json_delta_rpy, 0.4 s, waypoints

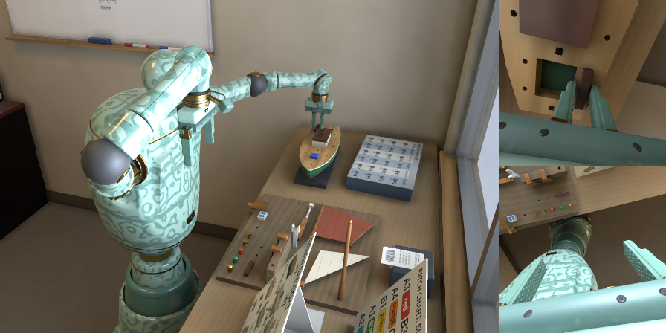R 303 -199 1279, 0 0 -100, 0 -100 0, 110. L 426 707 956, 0 0 -100, -100 0 0, 21. Base. Camera 746 -1089 1800, -29 82 -50, 94 33 -1

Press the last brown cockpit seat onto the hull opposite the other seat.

{"right": {"position": {"x": 0.1, "y": -0.3, "z": -0.1}}, "left": {"position": {"x": -0.2, "y": -6.9, "z": 18.1}}, "base": {"forward": -0.1, "left": 0.2, "turn_left": 0.0}}
